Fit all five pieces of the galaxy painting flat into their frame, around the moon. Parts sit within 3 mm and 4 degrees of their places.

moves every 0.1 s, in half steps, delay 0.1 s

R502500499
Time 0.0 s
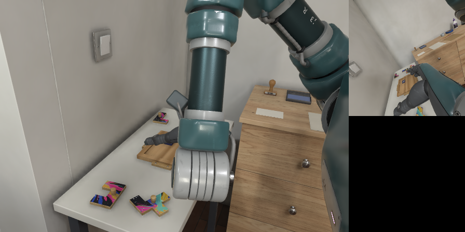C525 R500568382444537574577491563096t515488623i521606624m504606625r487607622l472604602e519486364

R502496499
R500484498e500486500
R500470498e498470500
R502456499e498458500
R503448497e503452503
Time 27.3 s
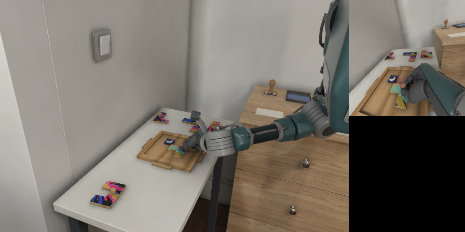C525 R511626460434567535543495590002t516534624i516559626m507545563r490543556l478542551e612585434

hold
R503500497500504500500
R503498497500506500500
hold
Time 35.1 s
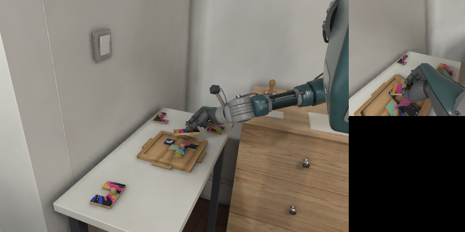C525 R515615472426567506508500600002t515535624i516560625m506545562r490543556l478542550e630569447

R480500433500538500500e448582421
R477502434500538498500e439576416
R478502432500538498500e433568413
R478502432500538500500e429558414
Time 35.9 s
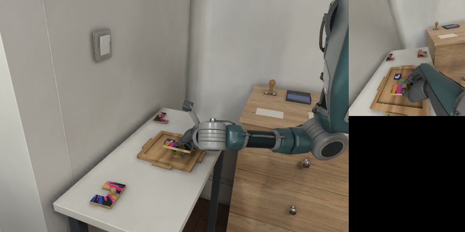C525 R506617447439567543557500582002t515535624i516560625m506545562r490543556l478542550e602594414

R496536483e480504491
R501524494500502500500e493500511
hold
R500500498
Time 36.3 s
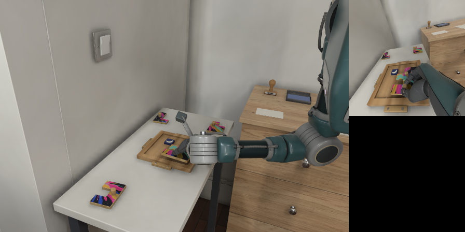C525 R505622446441566546561499579002t515535624i516560625m506545562r490543556l478542550e600594413

hold
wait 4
R502500499
hold
R500500498
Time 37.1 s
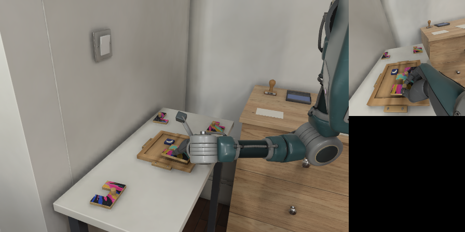C525 R505622446441567546561499579002t515535624i516560625m506545562r490543556l478542550e600594413

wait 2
R499498496501498496500
R498498493502496492500
R498498493501496494500
R499500496
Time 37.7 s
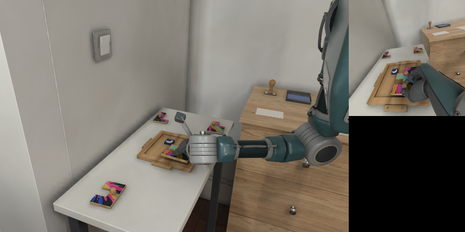C525 R505622445442568545559497580002t515535624i516560625m506545562r490543556l478542550e599594413

R500502498
R500506498
R500508498
R500508498
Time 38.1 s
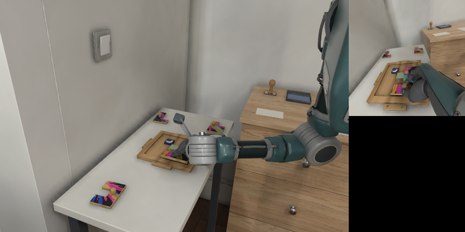C525 R505623445442568545559497581002t515535624i516560625m506545562r490543556l478542550e599594413

R500508498
R500508498
R503506497
R503504495
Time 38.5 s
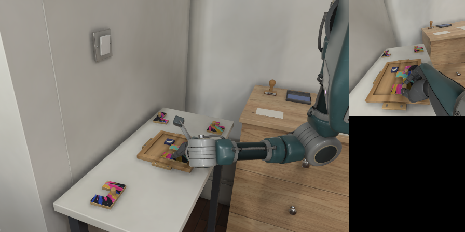C525 R504625445442568545559497581002t515535624i516560625m506545562r490543556l478542550e599594412

hold
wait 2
R500502498t500505498i501494498
Rt499500500i500499500
Rt500499500i500501500
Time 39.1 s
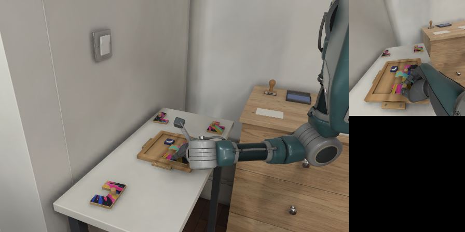C525 R505626445442568545559497581004t515534624i516561626m506545562r490543556l478542550e599594412

R500500498t500499500i500502500
R500494498t500498500i500502500
R501486496t500497500i499503500
R503466495t500493500i499506500m500499504r500499504l500499503
R506452493500496500500i500504500e507496512
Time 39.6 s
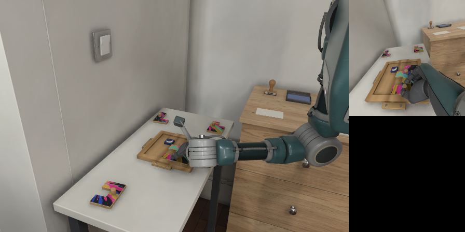C525 R505623444442568545559497581009t515530624i515565626m506545563r490543557l478541551e599594412

R502452492500484500500m500499508r500498507l501498506
R496462491500472500500m500500505l500499503
R488472489501464502500m500500503r500501503
R481480485501462504500m500500502r500500502l500500502
